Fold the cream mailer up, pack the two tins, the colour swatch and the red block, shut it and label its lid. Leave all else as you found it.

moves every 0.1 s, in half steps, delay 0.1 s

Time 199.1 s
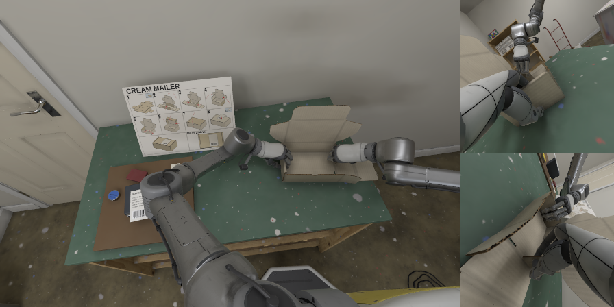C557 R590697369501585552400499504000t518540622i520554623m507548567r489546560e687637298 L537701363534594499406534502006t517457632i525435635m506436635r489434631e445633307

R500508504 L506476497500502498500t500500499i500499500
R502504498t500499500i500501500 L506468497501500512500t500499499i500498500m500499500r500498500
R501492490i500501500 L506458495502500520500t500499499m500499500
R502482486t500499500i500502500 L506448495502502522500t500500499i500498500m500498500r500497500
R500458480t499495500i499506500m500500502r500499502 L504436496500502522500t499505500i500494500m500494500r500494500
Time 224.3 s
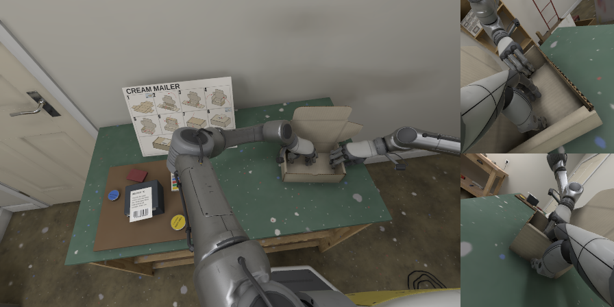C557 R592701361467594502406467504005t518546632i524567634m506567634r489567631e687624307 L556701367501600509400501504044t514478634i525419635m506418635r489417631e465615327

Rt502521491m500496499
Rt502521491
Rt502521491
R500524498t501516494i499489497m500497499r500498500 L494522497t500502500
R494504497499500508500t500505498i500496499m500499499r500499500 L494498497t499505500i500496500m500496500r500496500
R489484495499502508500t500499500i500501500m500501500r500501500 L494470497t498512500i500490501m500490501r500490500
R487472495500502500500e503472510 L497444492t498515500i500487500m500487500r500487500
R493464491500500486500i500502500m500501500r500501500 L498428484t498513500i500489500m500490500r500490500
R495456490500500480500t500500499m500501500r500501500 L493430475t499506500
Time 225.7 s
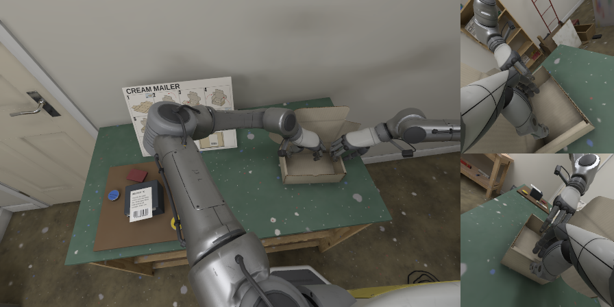C557 R592681360488599503401488503034t515529633i524580635m507578635r489578631e688594313 L551678359500600509400500503076t511495634i525403635m506403635r489403631e453591324

R584430479517464494500i501501500e545464451 L372482490496494498500
R595448488517460494500i501498500m500499500e539474453 L368482492496494498500
R596468510517458494500i500497500m500499500e526490465 L368486492496494500500
R585482537517456494500e505504493 L369486496496494500500
R542490568517456494500e474518535 L369486496496494500500
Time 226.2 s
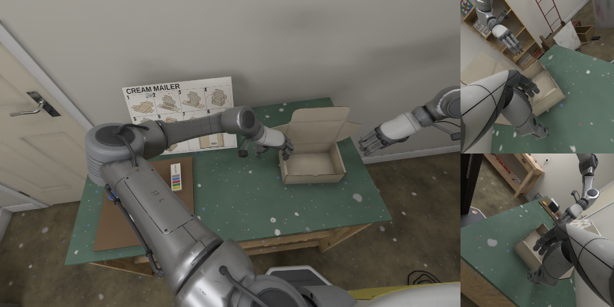C557 R614666359491598516404496471046t514520634i525582636m507582635r489582631e697587302 L520673357501600507400501498076t511495634i525403635m506403635r489403631e433590308

R499492587517462494500e451524564 L367484496496494500500
R486498560510476495500e457522553 L366488492496496498500
R492498521e479508524 L366484492498494498500
R498498498502498500500e493502509 L368482490498494500500
L370480490496494500500
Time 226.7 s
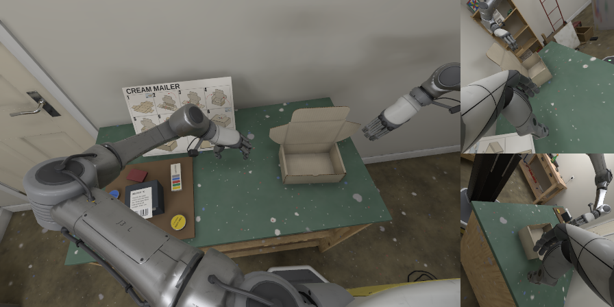C557 R618665374490597523416504446045t514520634i525581636m507581635r489582631e691590310 L485669357502600505400503492076t511495634i525403635m506403635r489403631e418588287

L372482492496494500500
L373488496496494500500
L373506494496494500500
L375526494498494500500
L384552491498494500500
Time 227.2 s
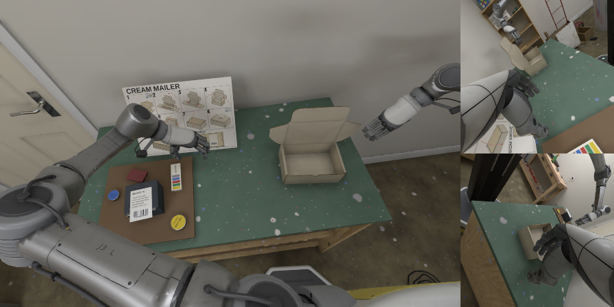C557 R618665374490596524416504446045t514520634i525581636m507581635r489582631e691590310 L446666355503600502401503486076t511495634i525403635m506403635r489403631e412588274

L400564491496494502500
L441546492e506526519
hold
hold
hold
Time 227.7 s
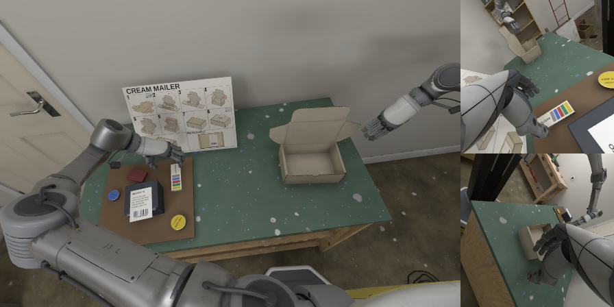C557 R617665374490596524416505446045t514520634i525581636m507581635r489582631e691590310 L428677354503600500401503483076t511495634i525403635m506403635r489403631e412593276

hold
L500500498
R502498498
R504498496
hold
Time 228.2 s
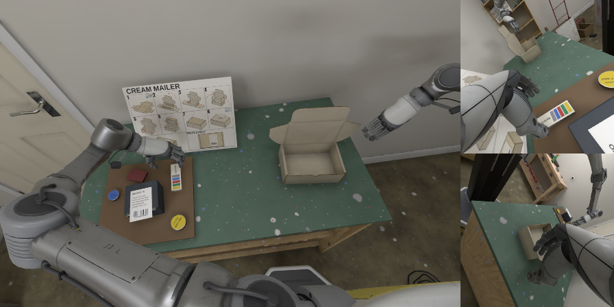C557 R618665374490596524416504446045t514520634i525581636m507581635r489582631e691590310 L428677354502600500401502483076t511495634i525403635m506403635r489403631e412593276

hold
hold
L506524495t500499500i500502500m500501500r500501500
L508550495t501496500i500505500m500505500r500505500
L508560495i500505500
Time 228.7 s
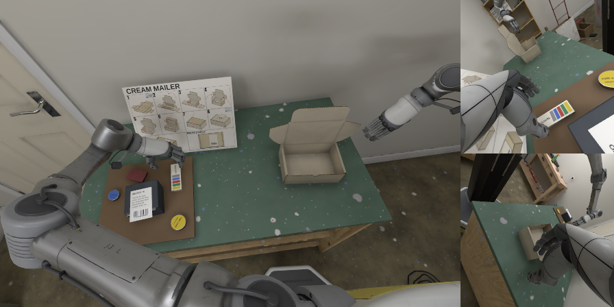C557 R618664374490596524416504446045t514520634i525581636m507581635r489582631e691590310 L429681353502600500401502483074t511494634i525404635m506404635r489403631e413596277

L508560495t501496500i500505500m500505500r500505500
L506558497502498500500t501496500i500505500m500505500r500505500
L504554498t501496500i500505500m500505500r500505500
L504544498t501496500i500505500m500505500r500505500
L502528498t501496500i500505500m500505500r500505500
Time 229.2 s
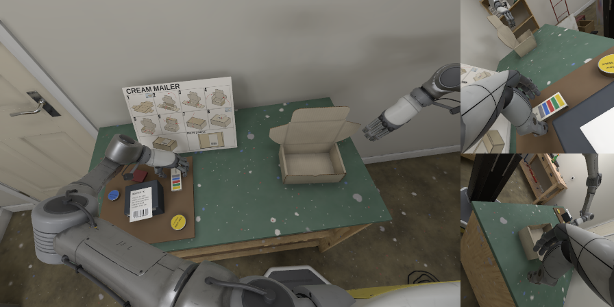C557 R618664374490596524416504446045t514520634i525581636m507581635r489582631e691590310 L430696353503600500402503482061t512489634i525412635m506412635r489411631e414604279

L502514498t501496500i500505500m500505500r500505500
Lt501496500i500505500m500505500r500505500
Lt501496500i500505500m500505500r500505500
Lt501495500i500505500m500505500r500505500
Lt501495500i500505500m500505500r500505500
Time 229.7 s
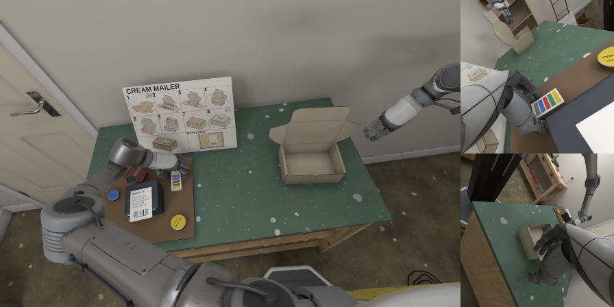C557 R618664374489596524416504446045t514520634i525581636m507581635r489582631e691590310 L430699353502600501402502482049t513486634i525421635m506420635r489420631e415606280

Lt501495500i500505500m500505500r500505500
Lt501494500i500505500m500505500r500505500
Li500505500m500505500r500505500
Lt501493500i500505500m500505500r500505500
L504504498i500505500m500505500r499505500
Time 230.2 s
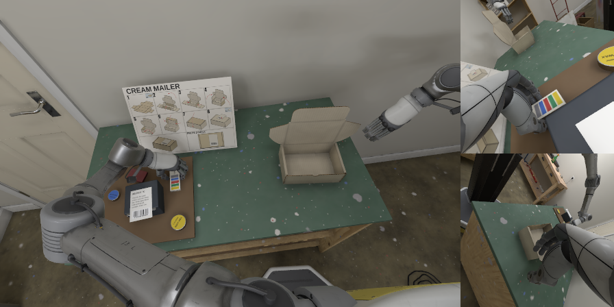C557 R618665374489596524416504446045t514520634i525581636m507581635r489582631e691590310 L430699353501600501402502482041t513485634i525428635m506427635r489427631e415606280

Lt501493500i500505500m500505500r499505500
Lt500497500i500506500m500501500r500505500
Lt501490499i499503499m500501499r500501500
Lt502483498i499505498m500502499r500502499
Lt502476496i499507497m500504498r500503499
Lt502478497r500503499e505496511
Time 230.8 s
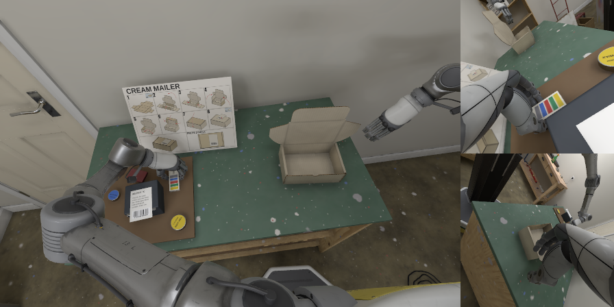C557 R618664374489596524416504446045t514520634i525581636m507581635r489582631e691590310 L430699353502600501402502482037t513485634i525433635m506432635r488432632e415606280

Lt502477496i499509497m500505498e506490517
Lt502478497e506490521
Lt502478497e508486521
L506474497t502478497
L506422497t502478497
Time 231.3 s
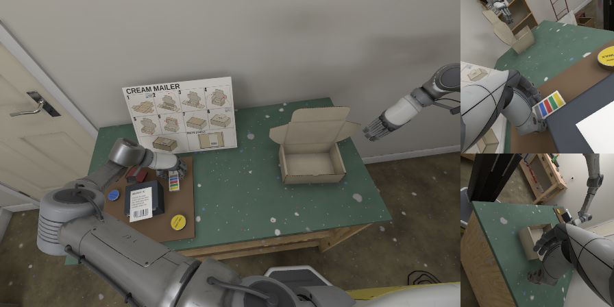C557 R618664374490596524416504446045t514520634i525581636m507581635r489582631e691590310 L430699353501600501402502482035t513484634i525433635m506432635r488433631e416601283

L516384498500494498500t502478496e487422475
L540374498500482498500t501479496
L568390499500470498500t501479496
L593414502500464498500t501479496
L611446504500462498500t501479496
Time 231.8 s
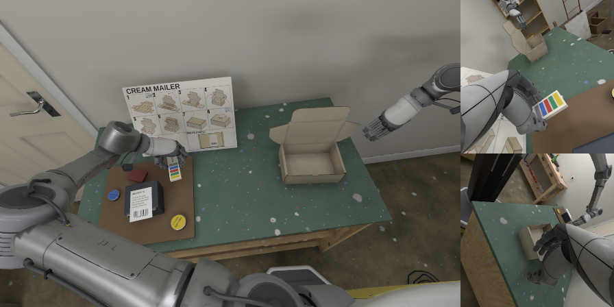C557 R618664374490596524416504446045t514520634i525581636m507581635r489582631e691590310 L441671354502600501406502466035t513483634i525432635m506432635r488432632e412579272

L623476503500462498500t501479496
L627492502500462498500t501479496
L631498500500464498500t501479496
L633502500500464498500t501479496e540452574
L637502501502464498500t501479496
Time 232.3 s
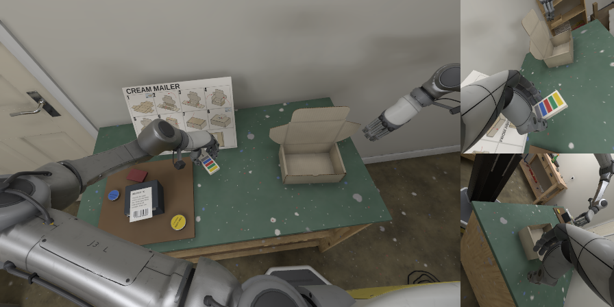C557 R618664374490596524416504446045t514520634i525581636m507581635r489582631e691590310 L475667354502600501424502435035t513483634i525432635m506432635r488432632e417570280

L619498499502468500500t501479496
L592494498502476500500t501479496e587428593
L570496498502482500500t501479496e555474558
L556502496500482502500t501479496e539500546
L572504498500478500500t501479496e546508557
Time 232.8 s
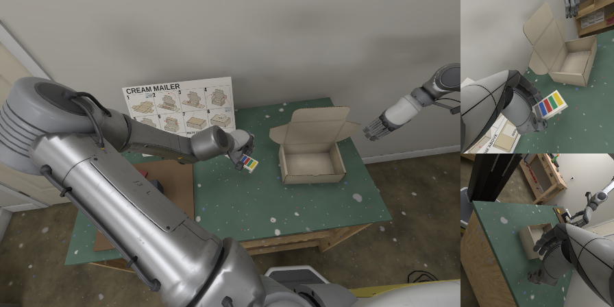C557 R618665374489596524416504446045t514520634i525581636m507581635r489582631e691590310 L501667355502600502443503418035t513483634i525432635m506432635r488432632e436555301

L603504501502470500500t501479496e565520575
L625504500502466502500t501479496e574540585
L633504500500464502500t501479496e580562586
L631510502500464500500t500479496e596566586
L627522506502462498500t500479496e624558585
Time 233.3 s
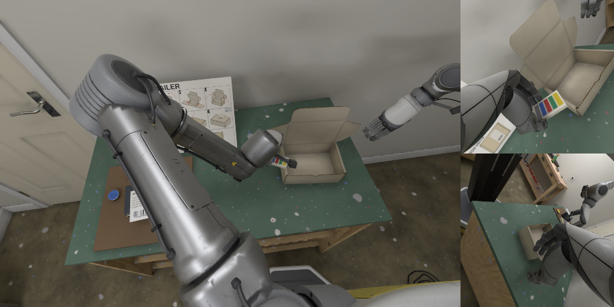C557 R618665374489596524416504446045t514520634i525581636m507581635r489582631e691590310 L531669355500600502470502405035t513483634i525432635m506432635r488432632e457565323

L619538519502462498500t500479496e641558575
L608556530502462500500t500479496e635570560
L579552528502472500500t500479496e601564537
L540524512502488498500t500479496e546534515
Lt500479496e515508504
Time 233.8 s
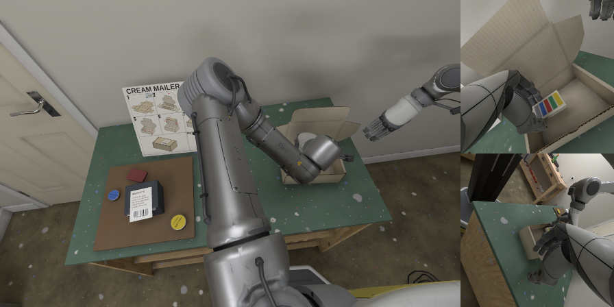C557 R619665374489596524416504446045t514520634i525581636m507581635r489582631e691591310 L557680361499600502499502400035t513483634i525432635m506432635r488432632e484577335

L498498496t500479496
Lt500479496
L500520500t500479496
L500552502500498500500t500479496
L498576500t500479496
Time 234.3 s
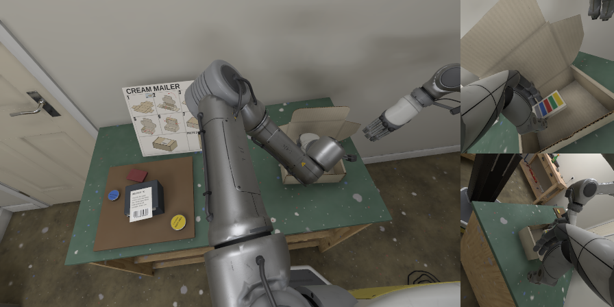C557 R618665374489596524416504446045t514520634i525581636m507581635r489582631e691590310 L558683361500600503501503400035t513483634i525432635m506432635r488432632e487582336

L498584498t500479496e515574504
L498570498t500479496
L500542496t500479496
L500518496t500479496
Lt500479496r501504499
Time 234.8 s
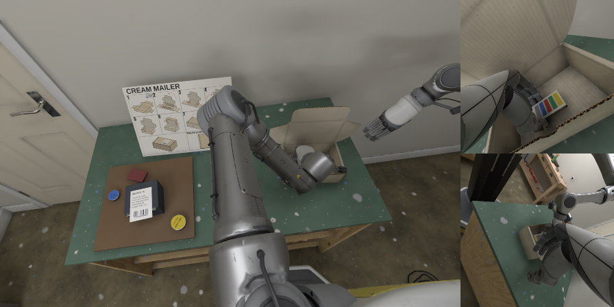C557 R618665374489596524416504446045t514520634i525581636m507581635r489582631e691590310 L558701362500600503501503400035t513483634i525432635m506432635r488432632e489596336

Lt500479497
Lt499479496
Lt499479496
Lt500489499i499505499m500503499r500502499
L498502498t500499500i500500501m500501500r499500500
Lt500501500i500499500m500499500r500499500
